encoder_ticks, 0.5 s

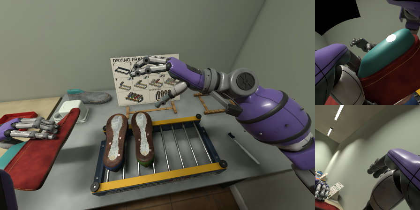R joints 65 38 -41 119 123 -39 -43, 382 56 371, -9 84 -53, 9 54 84, 95, tips 15 -8 124, 21 102 125, 4 102 125, -13 103 121. L joints -14 56 37 93 151 -95 -88, 275 355 230, 12 -78 -62, -20 59 -78, 68, tips 16 -8 125, 20 -91 128, 4 -92 126, -12 -93 122. Torso joints 468. Base. Head 6 46. Camera 149 8 557, 69 7 -72, 10 -100 0
2783,2483,1581,3396,3449,1604,1560,95,15,-8,124,21,102,125,4,102,125,-13,103,121,1886,2687,2469,3103,3770,972,1052,68,16,-8,125,20,-91,128,4,-92,126,-12,-93,122,468,0,0,2048,2113,2570

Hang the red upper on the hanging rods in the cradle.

2778,2347,1541,3436,3422,1709,1558,95,16,-7,124,21,101,125,4,102,125,-13,103,121,2067,2487,2452,3205,3804,1013,1249,53,16,-49,115,20,-77,129,4,-76,123,-12,-85,122,468,0,0,2048,2112,2570
